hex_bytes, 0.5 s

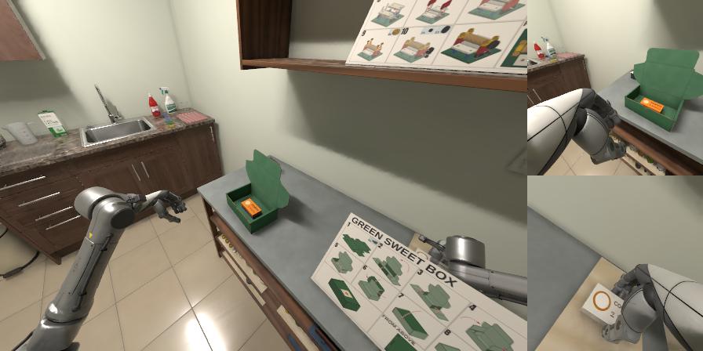R 666 690 367, 0 100 0, 79 0 61, 55, tips 13 14 134, 25 85 136, 6 85 135, -11 85 131. L -305 488 434, 50 86 4, 9 0 -100, 34, tips 14 -25 134, 24 -75 136, 7 -75 135, -12 -77 132. Base. Camera 716, 0 59 81, 100 0 0

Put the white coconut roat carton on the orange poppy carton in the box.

8017FD7EC800800800A2D80488E7E87F57BC7F48007E97FA8007F8803800800800800800800ACF800800800800800800800800800800800800800800800
